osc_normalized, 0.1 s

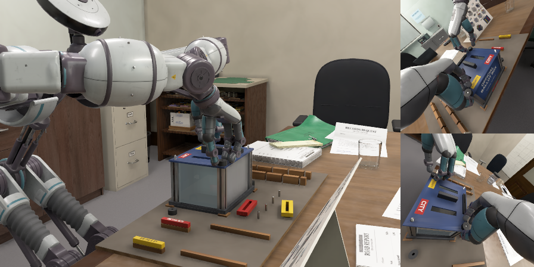R 726 -115 916, 0 -1 -100, 37 93 -1, 27, tips 21 34 153, 34 82 154, 9 81 154. L 587 78 914, -1 0 -100, -84 55 0, 27, tips 22 -34 153, 34 -82 155, 8 -82 155. Base. Camera 1178 -1154 1223, -43 88 -21, 90 44 -1

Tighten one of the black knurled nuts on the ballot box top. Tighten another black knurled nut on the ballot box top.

[0.001, -0.005, -0.001, 0.004, -0.006, 0.249, 0.54, 0.000, 0.000, 0.000, 0.000, 0.000, 0.000, 0.000, 0.000, 0.000, 0.001, -0.002, 0.000, 0.007, -0.001, 0.251, 0.54, 0.000, 0.000, 0.000, 0.000, 0.000, 0.000, 0.000, 0.000, 0.000, 0.000, 0.000, 0.000]
